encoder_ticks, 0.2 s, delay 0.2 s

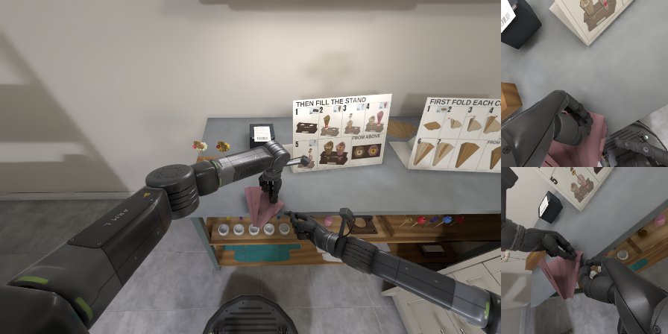R joints 8 59 -54 117 13 -16 141, 352 -118 39, 16 96 -24, 78 -27 -56, 0, tips 33 78 94, 29 110 122, 5 40 64, -10 38 58, -22 38 55. L joints 68 -7 -87 49 66 -78 61, 467 -94 15, -54 -2 -84, -84 -4 54, 0, tips 14 -39 123, 23 -48 124, 5 -48 124, -10 -41 61, -22 -40 55. Torso joints 388. Base. Head 0 47. Camera 71 -3 629, 68 0 -73, 0 -100 0
2143,2717,1432,3381,2199,1863,3651,0,33,78,94,29,110,122,5,40,64,-10,38,58,-22,38,55,2818,1968,1055,2608,2796,1164,2737,0,14,-39,123,23,-48,124,5,-48,124,-10,-41,61,-22,-40,55,388,0,0,2048,2045,2585

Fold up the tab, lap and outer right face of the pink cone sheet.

2059,2627,1496,3389,2085,1785,3697,0,33,78,94,30,110,122,5,40,63,-10,38,58,-21,38,55,2841,1979,1044,2606,2826,1162,2713,0,14,-42,123,24,-49,125,6,-49,125,-10,-41,61,-22,-40,55,388,0,0,2048,2046,2585
